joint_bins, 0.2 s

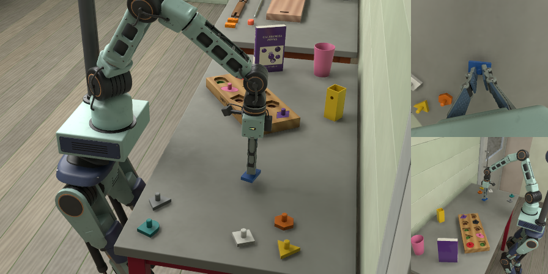R joints 36 29 31 106 -20 50 1, 494 -97 973, 0 -1 -100, -7 100 -1, 14. Torso joints 379. Base. Camera 677 -1547 1949, -19 84 -52, 98 22 1

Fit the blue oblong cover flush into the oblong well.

122 116 132 127 138 139 137 20 128 128 128 128
